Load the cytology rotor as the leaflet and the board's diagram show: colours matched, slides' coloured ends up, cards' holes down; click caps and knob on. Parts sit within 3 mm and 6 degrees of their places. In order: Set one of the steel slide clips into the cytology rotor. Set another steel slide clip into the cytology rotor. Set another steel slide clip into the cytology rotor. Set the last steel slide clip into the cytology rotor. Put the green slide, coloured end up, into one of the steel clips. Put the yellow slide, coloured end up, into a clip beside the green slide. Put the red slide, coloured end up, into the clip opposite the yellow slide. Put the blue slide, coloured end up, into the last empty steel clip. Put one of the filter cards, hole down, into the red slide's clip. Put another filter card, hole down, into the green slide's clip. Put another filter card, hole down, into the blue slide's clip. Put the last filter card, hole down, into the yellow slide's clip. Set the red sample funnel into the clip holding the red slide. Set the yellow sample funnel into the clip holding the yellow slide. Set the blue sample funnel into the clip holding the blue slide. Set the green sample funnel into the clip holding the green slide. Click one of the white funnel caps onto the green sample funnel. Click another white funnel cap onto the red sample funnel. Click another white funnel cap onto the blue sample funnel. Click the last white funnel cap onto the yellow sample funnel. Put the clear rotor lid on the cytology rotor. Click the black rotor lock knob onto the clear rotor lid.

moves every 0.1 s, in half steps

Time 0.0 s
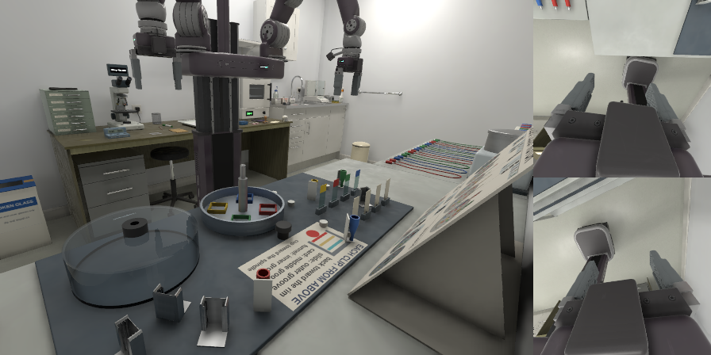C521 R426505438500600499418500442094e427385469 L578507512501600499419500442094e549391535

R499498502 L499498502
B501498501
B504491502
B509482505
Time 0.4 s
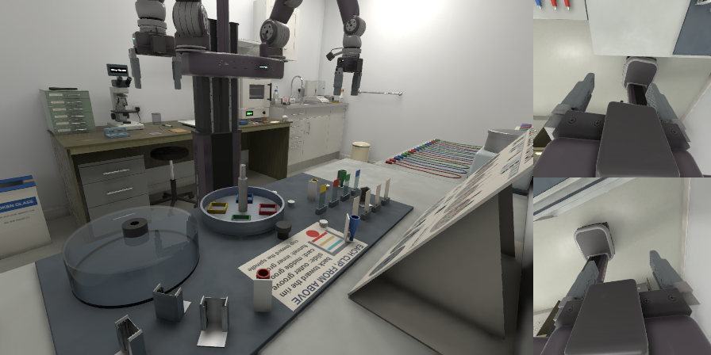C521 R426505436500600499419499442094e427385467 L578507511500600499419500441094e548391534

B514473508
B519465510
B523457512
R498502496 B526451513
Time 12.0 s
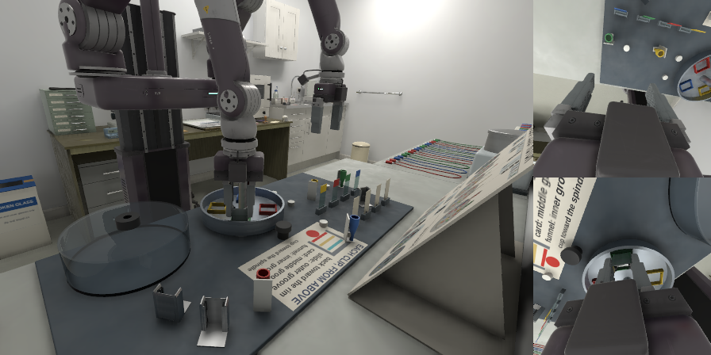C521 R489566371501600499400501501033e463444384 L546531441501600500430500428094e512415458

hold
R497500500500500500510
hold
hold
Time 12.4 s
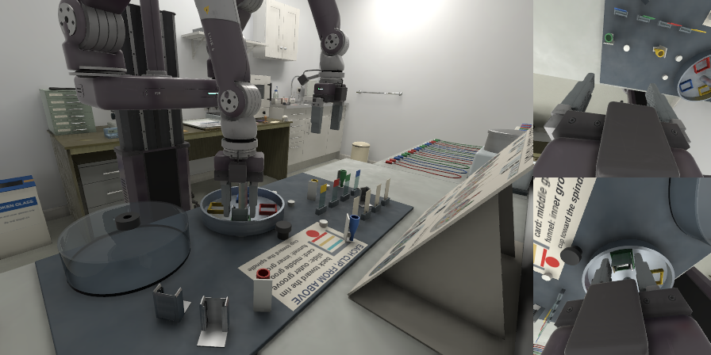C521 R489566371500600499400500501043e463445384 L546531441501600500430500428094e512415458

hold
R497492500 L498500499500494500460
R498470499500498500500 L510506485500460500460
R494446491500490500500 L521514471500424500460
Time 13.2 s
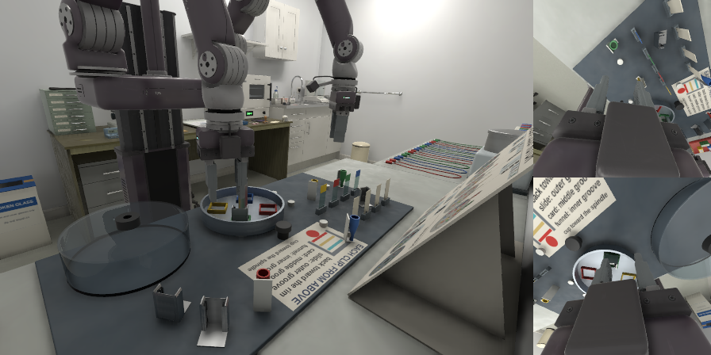C521 R482551360501600499411501455043e453432379 L553536431500600500504500400047e518422452

R445450409500394503500 L530518462498404499500
R445452409499394502500 L530520462498404499500
R443454411499396502500 L528520464498402499500
R443456411499396502500 L528522464498402499500
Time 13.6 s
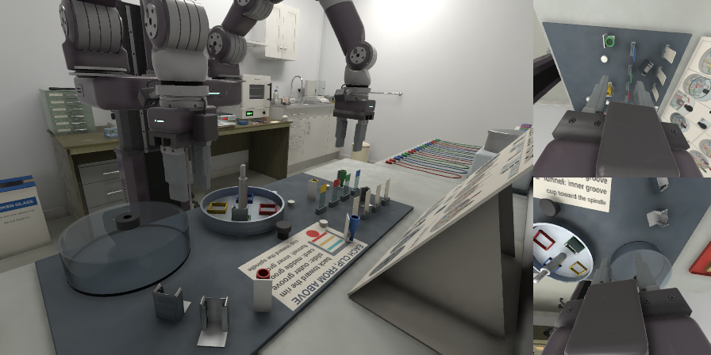C521 R471541341501600500467500406043e442426370 L560540423500600500569500427047e522430448

R447462416499404502500 L528526464500404500500
R454472430499416502500 L530530462500404500500
R471484457499448502500 L530538462498404499500
L527548465500406497500
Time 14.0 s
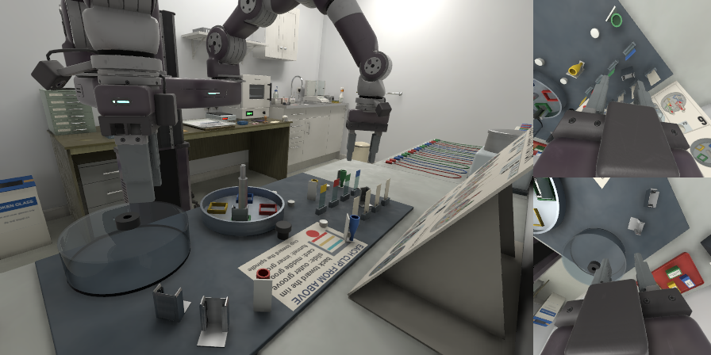C521 R462535326501600500524500403043e435425364 L566547415499600499599500490047e526441443

R498498499 L521558473500424497500
L516564482498448499500
L507542490498472499500
L501514498
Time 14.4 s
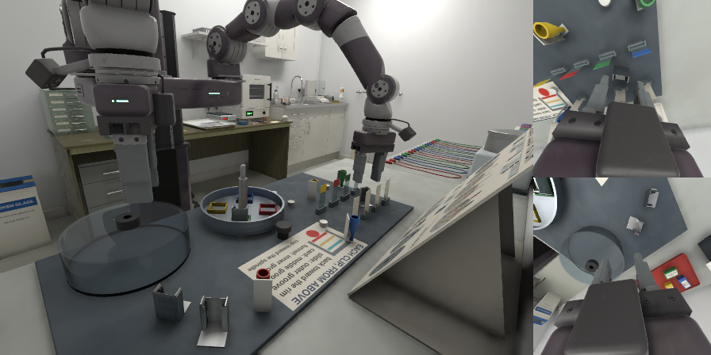C521 R462535326500600499525499403043e435425364 L570559410500600499595501531047e529453440

hold
hold
hold
hold
hold
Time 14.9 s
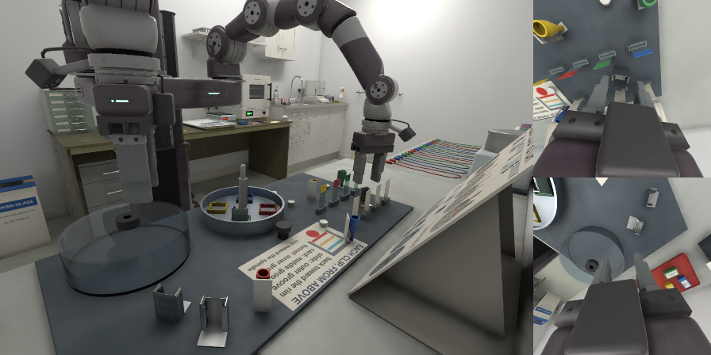C521 R462535326500600499525499403043e435425364 L570559410500600499595500531047e529453440

hold
hold
L495516504500498500500
L492534504500496500500
L493542503
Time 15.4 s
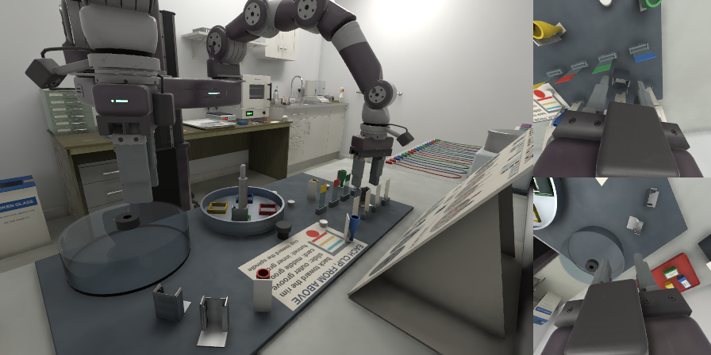C521 R462535326500600499525499403043e435425364 L569562411500600499595500532047e529456439

L494538501
L497522500498500499500
hold
hold
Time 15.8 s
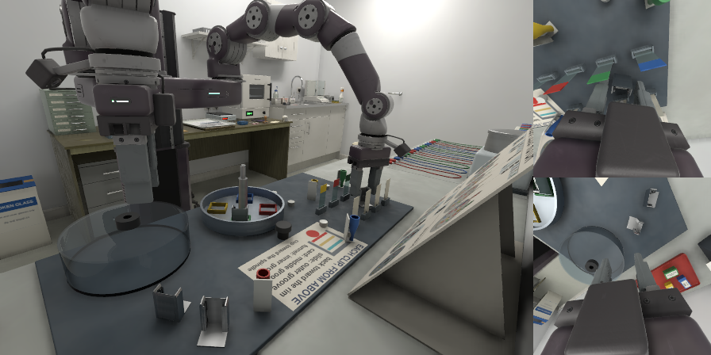C521 R462535326500600499525499403043e435425364 L569568410500600499595500533047e530460439

hold
L499498502500500500483
hold
hold
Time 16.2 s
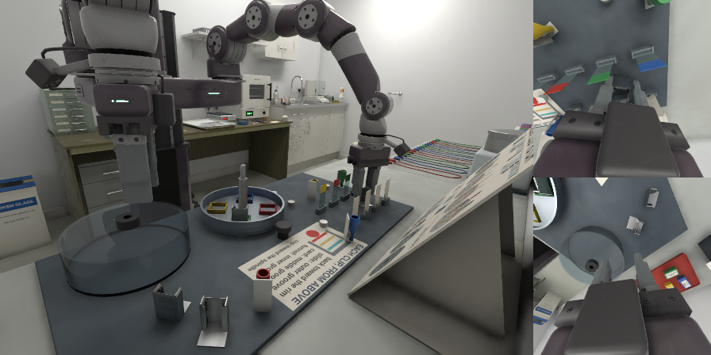C521 R462535326500600499525499403043e435425364 L569568410500600499595500533033e530460439

hold
L499494502
L499472502
L494444501500502500500
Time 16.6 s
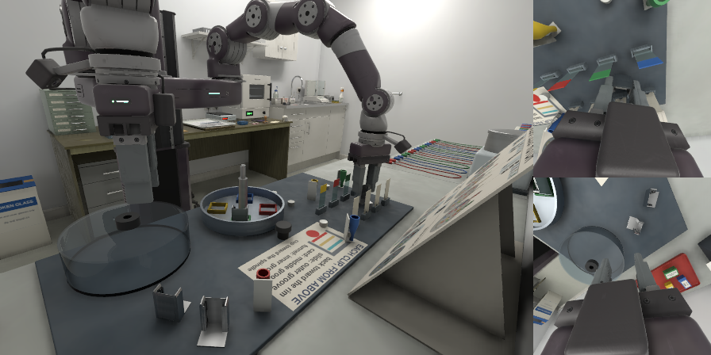C521 R462535326500600499525499403043e435425364 L569564410501600499595500532033e529458439

L485416497500512500500
L470400491500526500500
L441404480500550500500
L415422471502574501500
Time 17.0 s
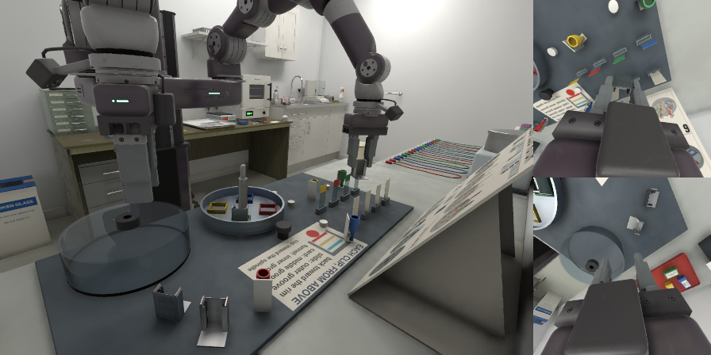C521 R462535326500600499525499403043e435425364 L560545407501600498600499506033e523440439

L395454464502590501500
L387480461502596501500
L383496461502600501500
L383502461500602500500
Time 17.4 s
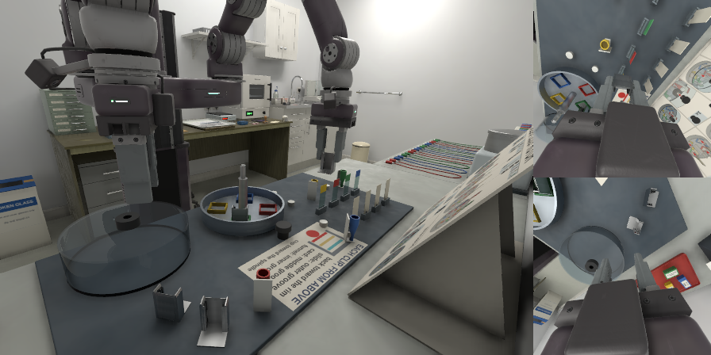C521 R462535326500600499525499403043e435425364 L537542399501600499580498440033e510431434

L382506462499604502500
L385514462500602503500
L389534463502596501500
L400554468500586500500
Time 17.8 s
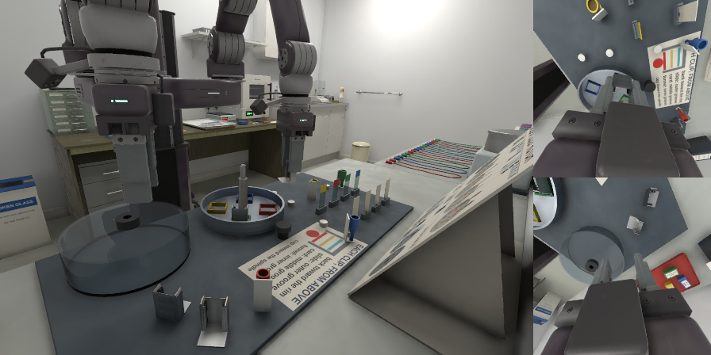C521 R462535326500600499525499403043e435425364 L513547391501600500522499402033e497430426

L431570480499560502500
L463572490499532502500
L485548497499514502500
hold
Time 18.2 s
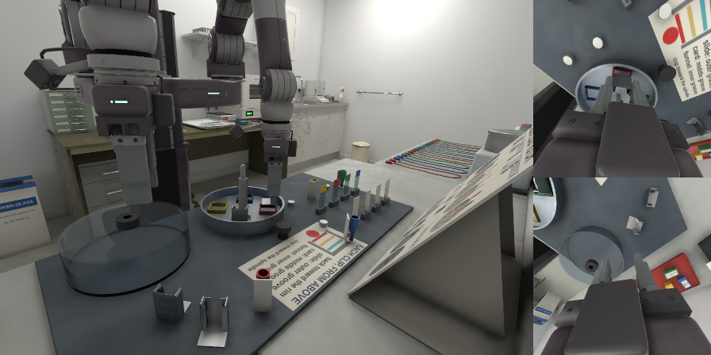C521 R462535325500600499525499403043e435425364 L506559388501600499500499400033e493440419

hold
L499498504
L499500504
L498506503
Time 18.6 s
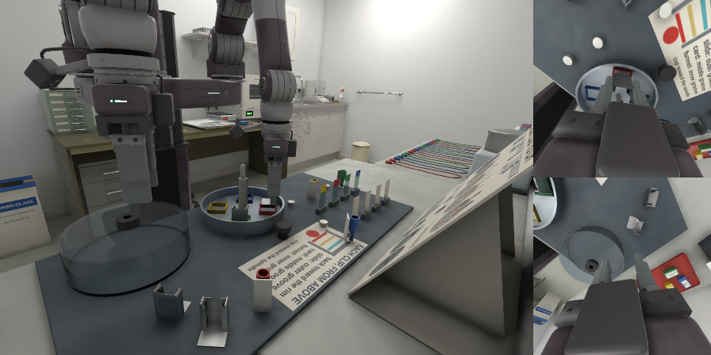C521 R462535326500600499525499403043e435425364 L506559388501600499500499400033e493440419

L498512503
L498514503
L498514503
L499512502
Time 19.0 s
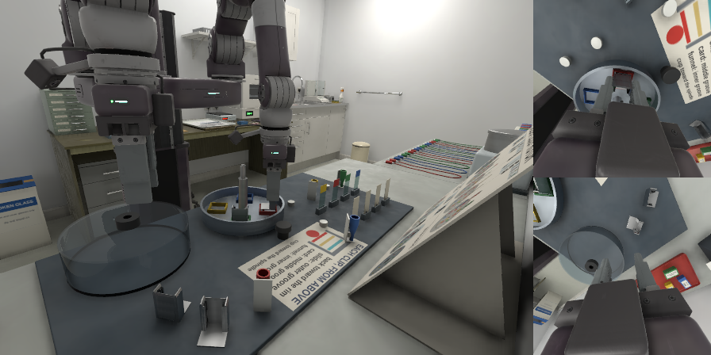C521 R462535326500600499525499403043e435425364 L506562388500600499500499400033e493443418

L500512503
L500512503
L500510503
hold
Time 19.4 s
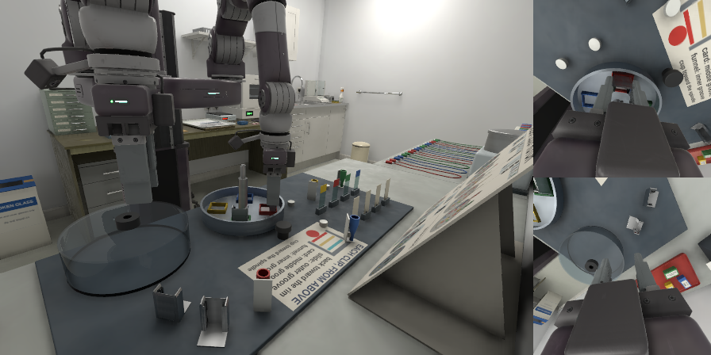C521 R462535326500600499525499403043e435425364 L506565388500600499500499400033e494445417

hold
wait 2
L499500502500498500510
hold
R504502501500494500504 L500494503
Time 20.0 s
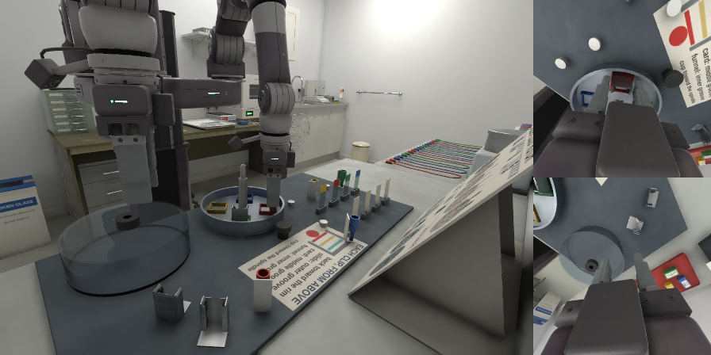C521 R462535326500600499525499403043e435425364 L506565388500600499501499400043e494445417

R523518489500466500500 L500472503
R543538474500434500500 L503450507
R557550465500414500500 L516434526500492500500
R562556461500406500500 L532428552500482500500
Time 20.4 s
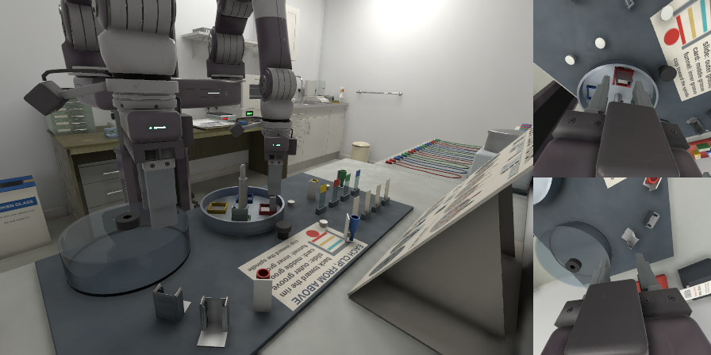C521 R470542321500600500561500421047e441435360 L507556390501600499503499400043e494437421

R567558462500400497500 L546432577500474500500
R564558465500402497500 L554444593502470501500
R556558466498412496500 L560452599502466501500
R547554472498428496500 L561458600502466501500
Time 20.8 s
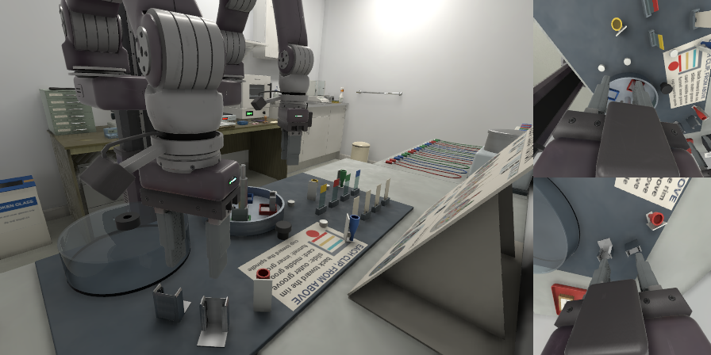C521 R483555313500600501597500478047e448455355 L518544408500600498523498403043e500424434

R528534485498458499500 L561460600502466501500
R508512496498484499500 L558464598502466501500
R500498500 L551470590503470500500
L541480573501476498500
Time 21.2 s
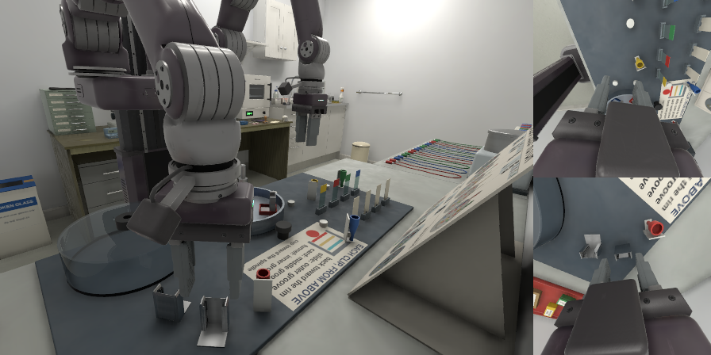C521 R486559311501600501600499497047e449462354 L530537427500600498545499411043e506417449

L526490543501486498500
L510496517503494500500
L500500503
hold
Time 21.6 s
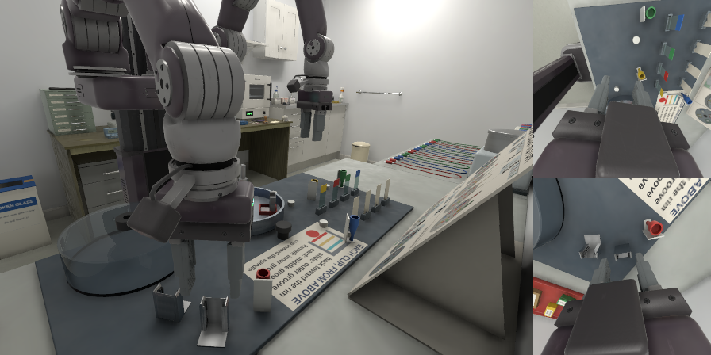C521 R487559311501600500600499497047e449462354 L534536433500600499551499414043e508416452

hold
hold
hold
L498498503
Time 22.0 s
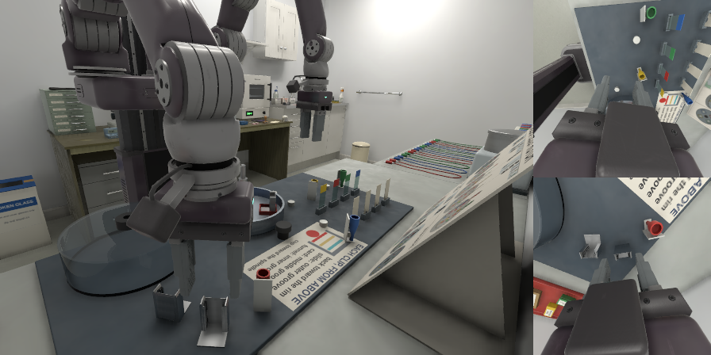C521 R487559311501600500600499497047e449462354 L533536433500600499551499414043e508416452

hold
L499498502
R498496503
hold
R500508503
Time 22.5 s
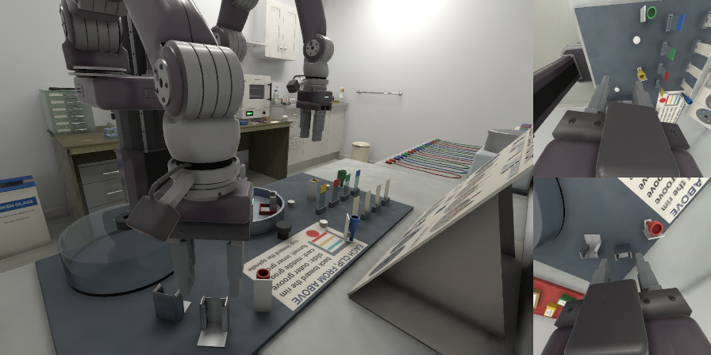C521 R486559311501600500600499497047e449462355 L533536433500600499551499414043e508416452

R500526503498500499500
R500540503
R500540503
R499530502
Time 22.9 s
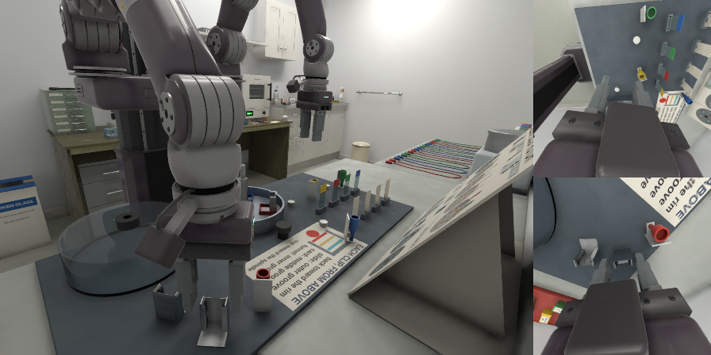C521 R487566311501600500600499497047e450468354 L533536433500600499551499414043e508416452

R499514502
hold
hold
R499498502499500502483
